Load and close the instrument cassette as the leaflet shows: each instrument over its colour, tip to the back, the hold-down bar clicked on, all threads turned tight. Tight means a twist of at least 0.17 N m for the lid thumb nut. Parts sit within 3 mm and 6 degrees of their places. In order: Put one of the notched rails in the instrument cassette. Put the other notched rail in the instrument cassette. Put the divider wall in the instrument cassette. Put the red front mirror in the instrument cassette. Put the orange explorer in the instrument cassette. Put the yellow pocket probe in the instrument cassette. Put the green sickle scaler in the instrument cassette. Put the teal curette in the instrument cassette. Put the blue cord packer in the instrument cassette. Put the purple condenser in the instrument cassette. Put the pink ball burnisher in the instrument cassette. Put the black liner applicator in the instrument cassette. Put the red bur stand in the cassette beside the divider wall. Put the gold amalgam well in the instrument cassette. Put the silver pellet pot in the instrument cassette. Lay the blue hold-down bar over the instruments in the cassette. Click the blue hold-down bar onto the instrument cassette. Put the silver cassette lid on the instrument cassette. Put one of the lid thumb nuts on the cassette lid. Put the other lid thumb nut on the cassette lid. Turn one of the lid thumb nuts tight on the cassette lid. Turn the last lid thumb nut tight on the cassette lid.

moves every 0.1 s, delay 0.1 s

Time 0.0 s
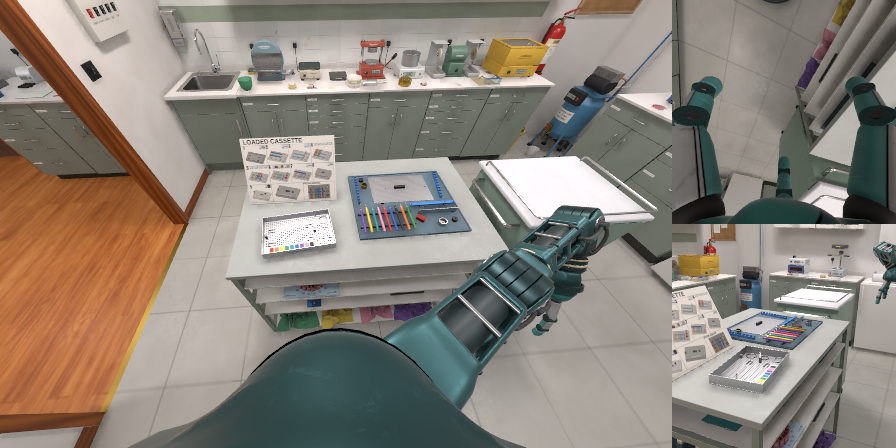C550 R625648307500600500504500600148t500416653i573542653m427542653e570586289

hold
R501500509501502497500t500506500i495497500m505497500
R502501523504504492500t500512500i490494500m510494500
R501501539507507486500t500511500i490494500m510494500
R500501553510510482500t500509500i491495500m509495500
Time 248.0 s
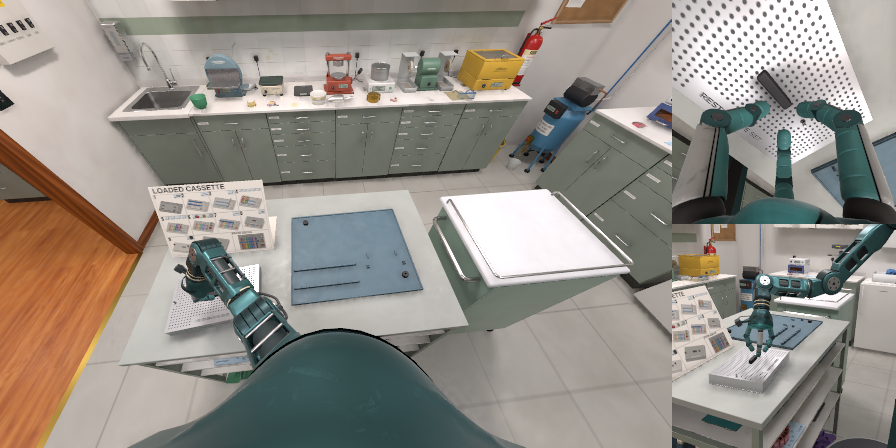C550 R407687329502600509586494551037t500473653i523513652m477513653e468633283

R562501508500524500500
R563503508500524500500
R562503509499525500500
R562503509499525500500
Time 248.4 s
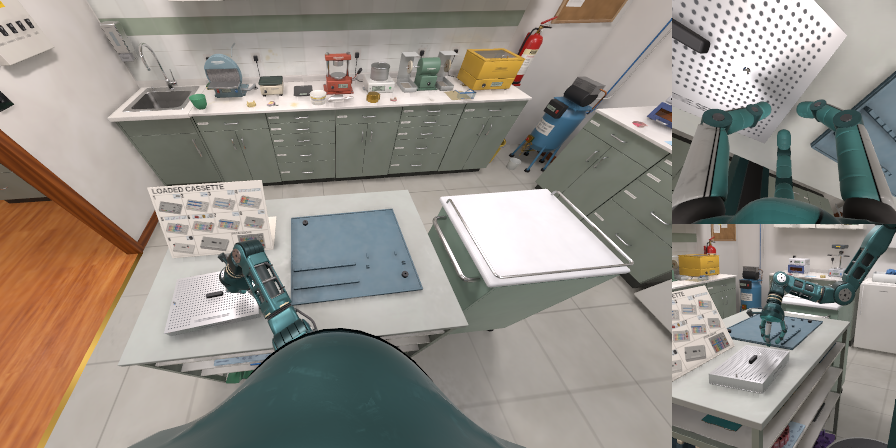C550 R430688332503600507597496522036t500474652i523513652m477513653e481641277

R562503509500525500500
R562503509500526501500
R562503509500526501500
R562503510500525500500
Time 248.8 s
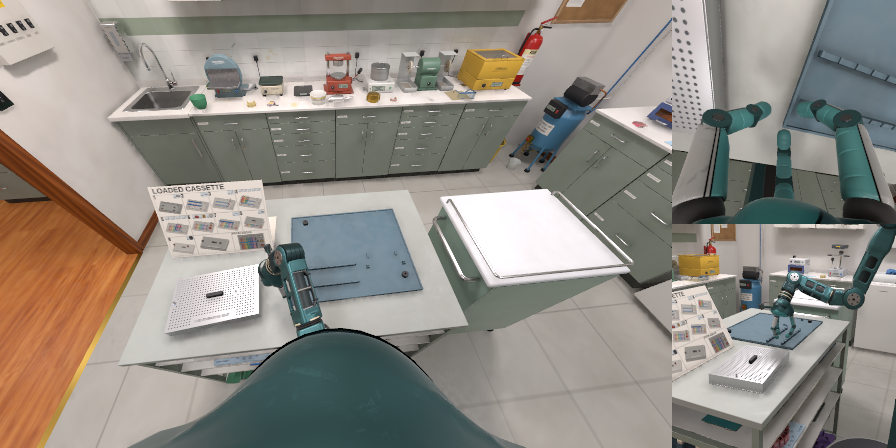C550 R458689335503600505599498484036t500474652i523513652m477513653e493646269

R561502510500525500500
R561502510500525500500
R562502510500524500500
R562502510500524500500
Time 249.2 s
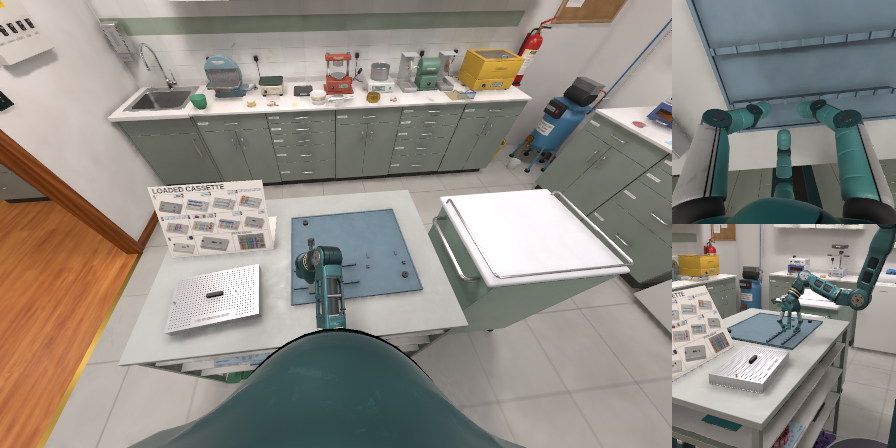C550 R485690340503600503585499448036t500474652i523513652m477513653e500647264

R562501510500524500500
R562500510500524500500
R562500511500523500500
R562500511500523500500
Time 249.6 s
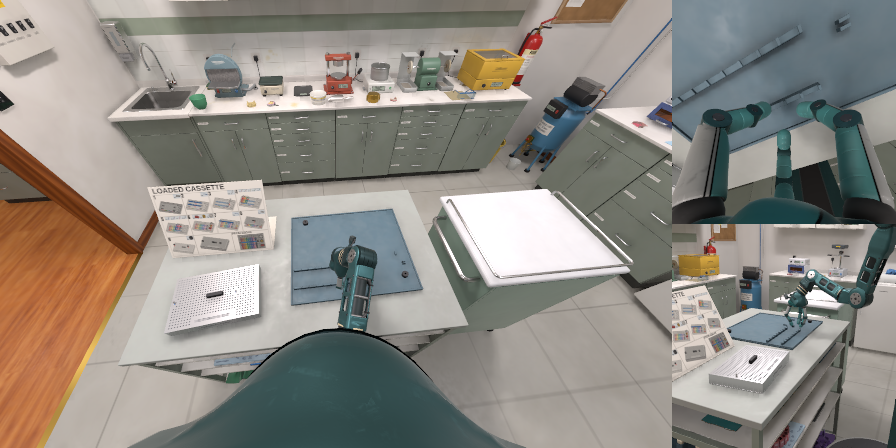C550 R515690344502600502557500418036t500474652i523513652m477513653e508646267

R562501510500524500500
R562501510500524501500
R562501510500524501500
R562501510500525500500
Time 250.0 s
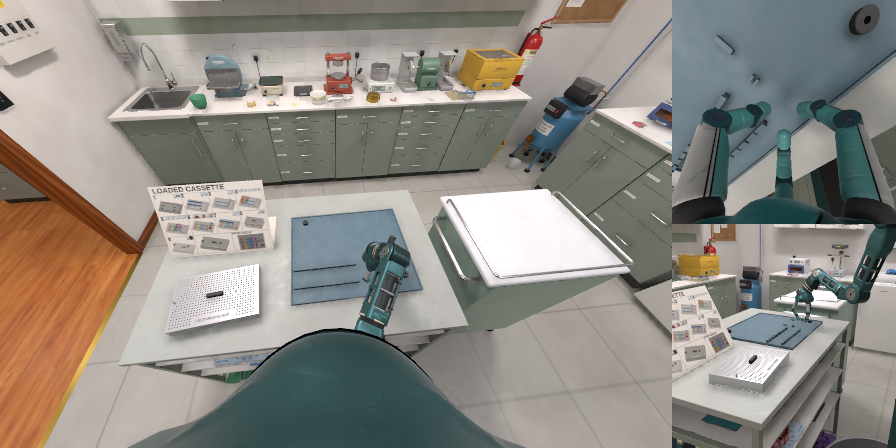C550 R539690347501600501529501404036t500474652i523513652m477513653e514644272

R560502509499525500500
R549502508500521500500
R537502506500516499500
R519501503500509499500
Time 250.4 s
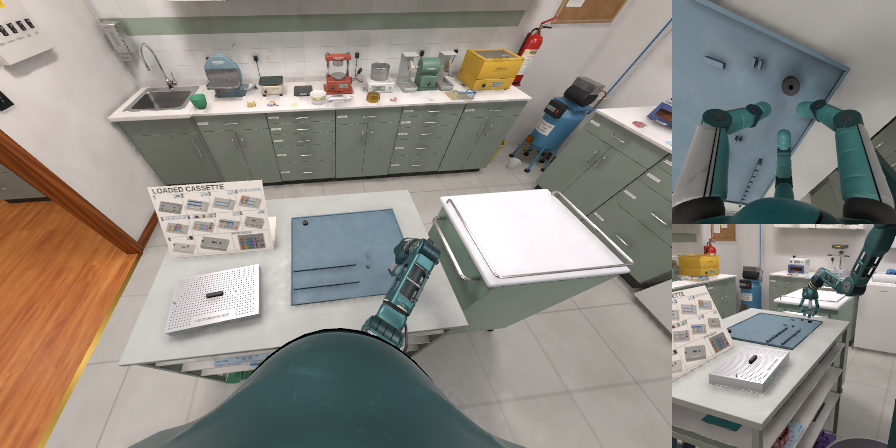C550 R564691351499600500493500400036t500474652i523513652m477513653e525638280

hold
R499499501
R499499501500500499500
hold
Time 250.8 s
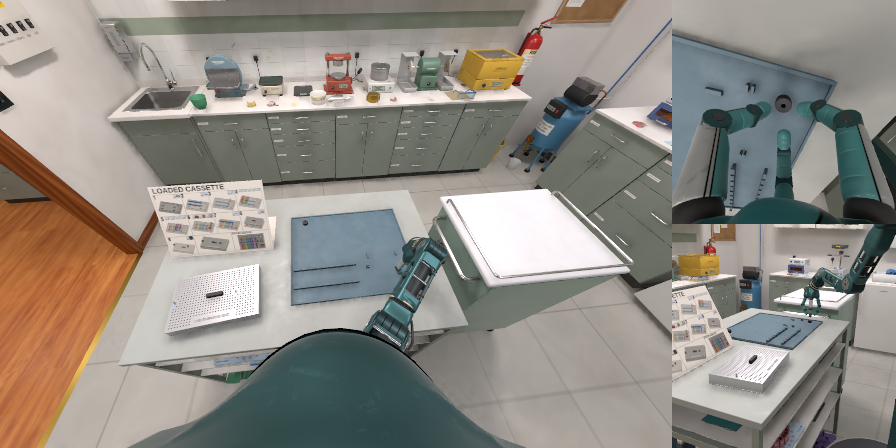C550 R569691352500600500485500401036t500474652i523513652m477513653e528637281

hold
R500509500
R500517499
R500518499
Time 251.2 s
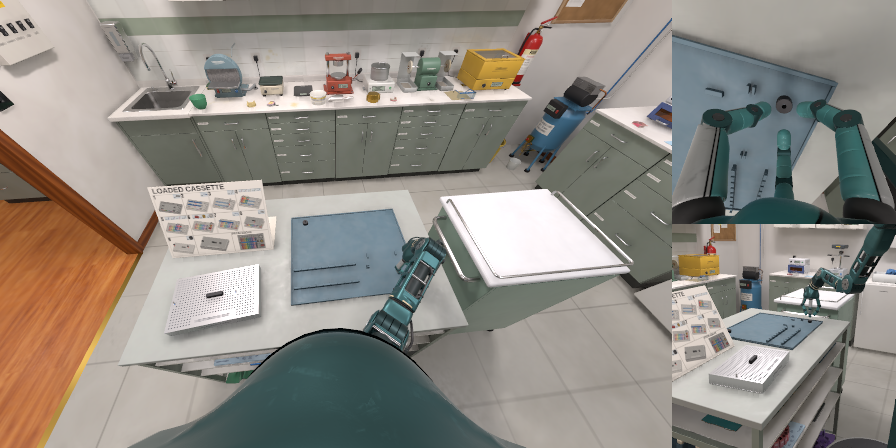C550 R569694352500600500485500401036t500474652i523513652m477513653e527637281

R500515500
R500512500
R500510500
R500506500
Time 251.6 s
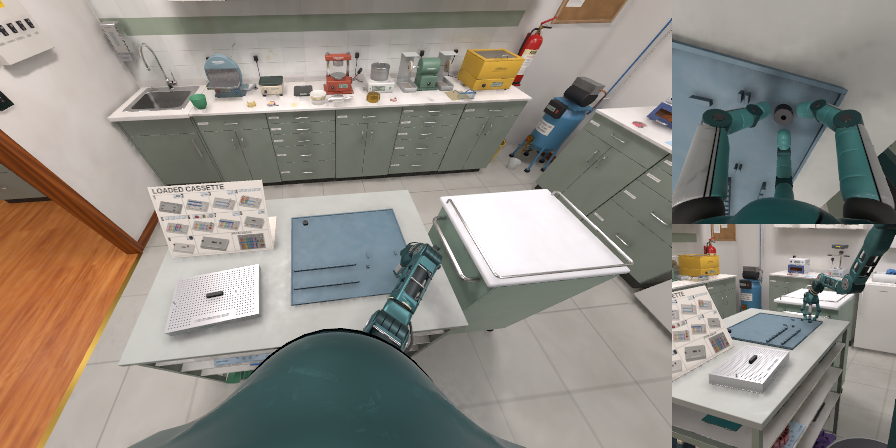C550 R569700352500600500485500401036t500474652i523513652m477513653e528636281

hold
hold
Rt500505500i496498500m505497500
hold
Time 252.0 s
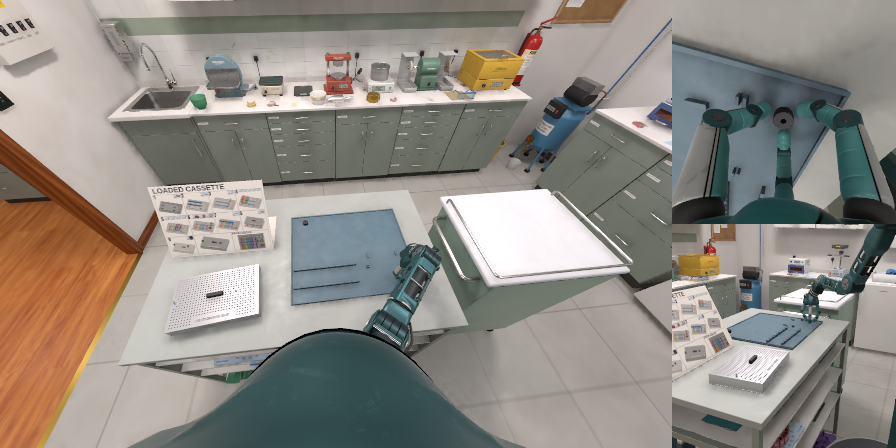C550 R570701352500600500485500401036t500474652i523513652m477513653e528636282

Rt500505500i496498500
Rt500505500i496497500m506497499
Rt500505500i496498500m505497500
Rt500505500i496497500m505497500
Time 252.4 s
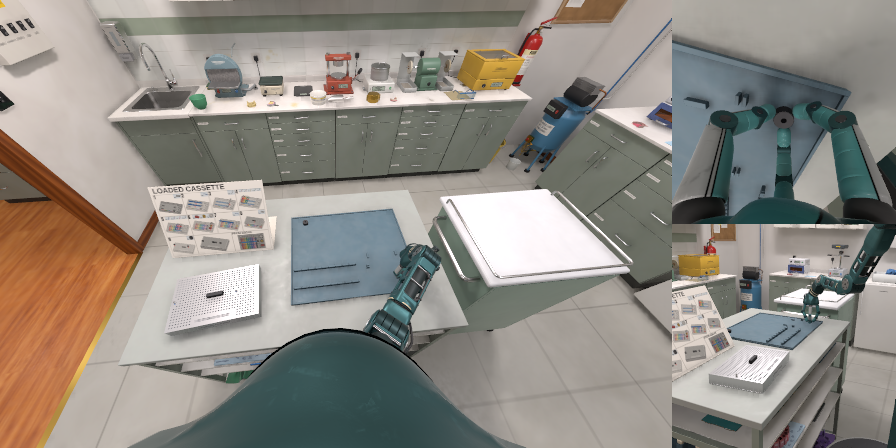C550 R569701352500600500485500401024t500480652i518510653m482510653e528636282

Rt500501500i495497500m501500500
Rt500504498i495497497m506497497
Rt500510495i488493493m513492493
Rt500516492i481489488m520488488
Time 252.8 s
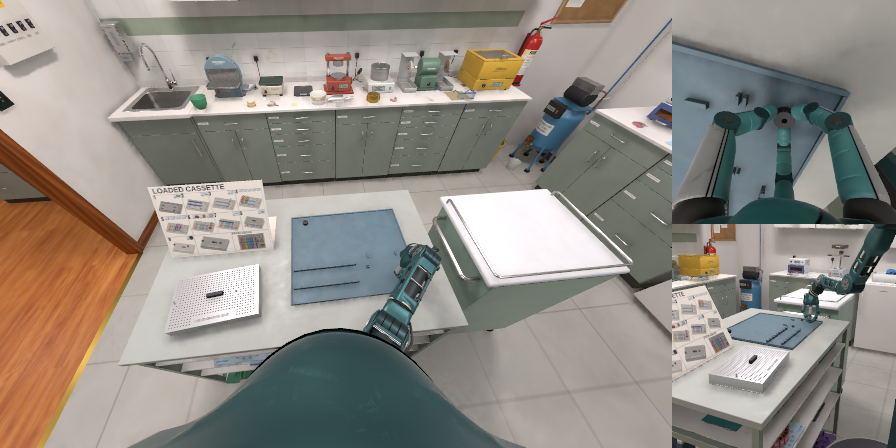C550 R570701352500600500485500401020t500482653i516509653m484509653e528636282

Rt500516492i480489488m520488488
hold
hold
R500485500
